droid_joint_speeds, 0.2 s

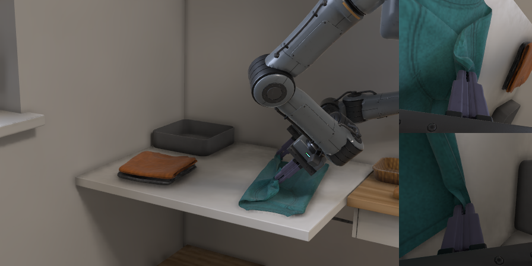R joints -14 9 -4 95 -13 -36 98, 477 -223 40, 67 16 -73, 71 16 69, 3. L joints 47 9 -136 93 83 -93 -28, 342 54 63, 67 15 -73, 71 16 69, 2. Torso joints 572. Base. Camera -348 1490 603, 54 -80 -26, -83 -56 1

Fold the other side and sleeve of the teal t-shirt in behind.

[-0.09, 0.00, -0.01, -0.08, 0.10, 0.42, -0.10, 0.94, 0.13, -0.38, -0.64, -0.28, -0.24, -0.23, 0.84, 1.00, -0.001, 0.000, 0.000, 0.00]
